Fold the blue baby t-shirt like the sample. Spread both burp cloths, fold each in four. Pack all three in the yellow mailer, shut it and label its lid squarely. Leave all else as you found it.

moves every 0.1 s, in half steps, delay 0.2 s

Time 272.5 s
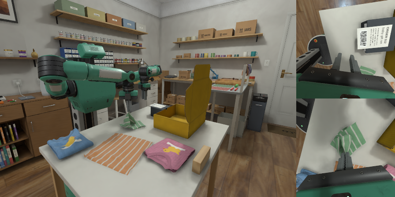C515 R471573463501600500600499499002e403504402 L494568526500600500556500417026e522516614

R481504487503462495500 L477510437
R478506484503462495500 L478512432
R476506484502460496500 L481516432498504501500
R474506485502460496500 L485522431496508501503e511494424
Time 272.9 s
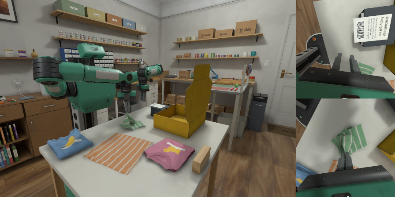C515 R469574461503600502598496521002e399506400 L491570517500600500556500417026e525514605

R474506485503462495500 L485530428496510501500
R474508485503462495500 L484534424496510501500
R474508483503462495500 L487538421497510503500
R476506484502462496500e465514480 L490540424496510501500
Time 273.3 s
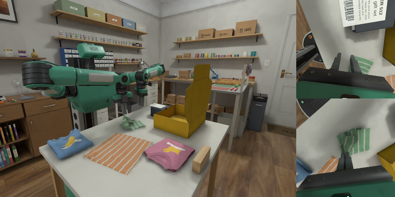C515 R464576458506600505588492548002e393510394 L488576501499600499551499414029e528513588

R478506487500462494500 L492540433496510501500
R481506490502462493500 L493534440496512501503
R485504492503462495500 L494528450496512501500e499514453
R486502493502464496500 L493522461496510501500
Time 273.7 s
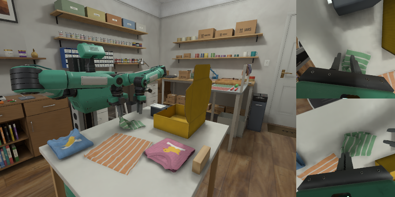C515 R459577455509599508570488570002e386514390 L486584486497600497545498411029e529517571

R492500497500478497500 L496510480
hold
R500498503500498500500
hold
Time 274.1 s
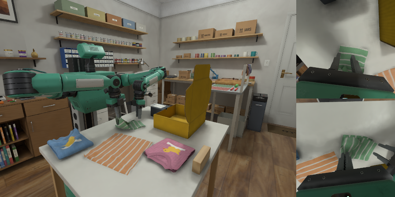C515 R457578453510599512554485583002e381517388 L485588479496600495540497408032e528519563

hold
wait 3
R500498503 L501500504
hold
hold
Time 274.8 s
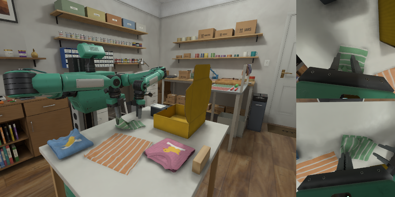C515 R457578454509599512554485583002e381518388 L485588479496600495540497408032e528519564

hold
L500506500500502500500
L501516502502504499500
L504524502502504499500
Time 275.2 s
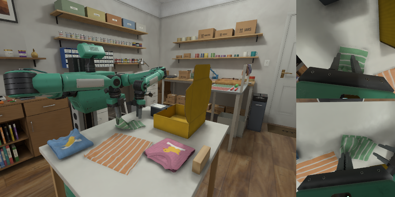C515 R457578454509599512554485583002e381518388 L486588479496600495540497408032e529519564

L504524502502504499500
L504524502
L501524502500502497500
L500520503
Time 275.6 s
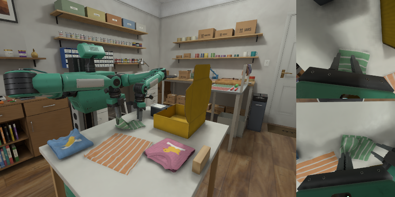C515 R457578454509599512554485583002e381518388 L487594479497600496537498407032e529522563

L498516501500502500500
hold
hold
hold
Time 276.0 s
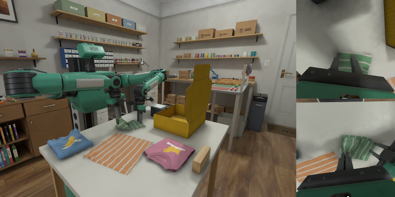C515 R457578454509599512554485583002e381517388 L487597479497600497536498407032e529524562

L498506501500500500494
hold
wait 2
L500506500498500501494
hold
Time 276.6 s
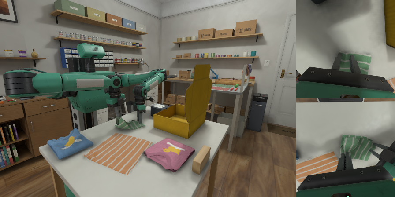C515 R457578454509599512554485583002e381518388 L487597479498600497536498407026e529524562

hold
L498506501499500498500
L498506501499500498494
hold
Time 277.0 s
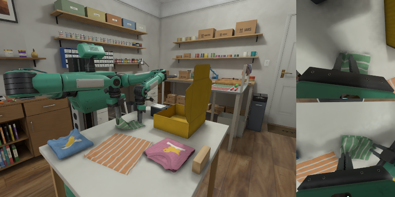C515 R457578454509599512554485583002e381518388 L487597479497600497536498407021e529524562

hold
hold
L500506500500500500495
hold
hold
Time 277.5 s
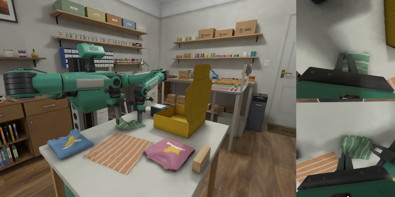C515 R457578454509599512554485583002e381518388 L487597479498600497536498407015e529524562

hold
L498506501498500501497
L498506501498500501497
hold
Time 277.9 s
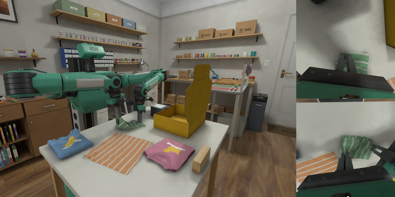C515 R457578454509599512554485583002e381518388 L487597479498600497536498407010e529524562

hold
L498506501500500500495
hold
hold
hold
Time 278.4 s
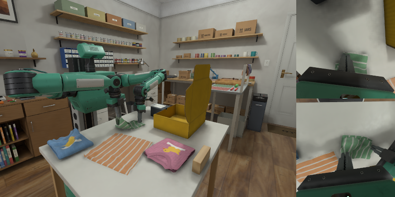C515 R457578454509599512554485583002e381518388 L487597479498600497536498407002e529524562

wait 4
R495494512499488498500 L497502521500488500500
R493490525497474497500 L493496543502476499500e503492531
R489484539496468495500 L490492564503472500500e502484546
R487482546497468497500 L486486573503472500500e503486556
R487480546497468497500 L486482578503470500500e503490564
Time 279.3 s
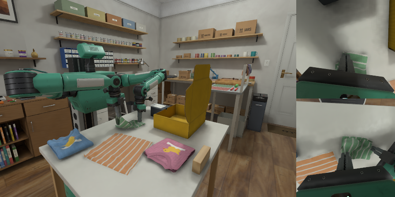C515 R457577456510599512546485588002e382517388 L487597483498600497543498410002e530523566

R487480546497468497500 L487482577504470499500
R487482546497466497500 L488484574504472499500
R489484539497468497500 L487486567504472499500
R491488529496468495500e516490510 L486490552503472500500
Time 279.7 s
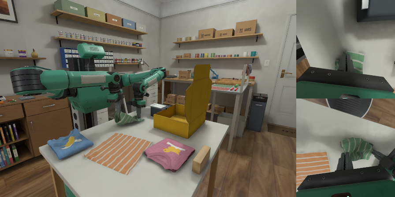C515 R454573465509599512524486596002e387515391 L484594499499600498562499421002e530520579

R494492518496470495500 L488494535503474500500
R500502506497482500500 L490496519502482499500
R506516492495494504500 L492498509
R514530483494498505500 L494502505
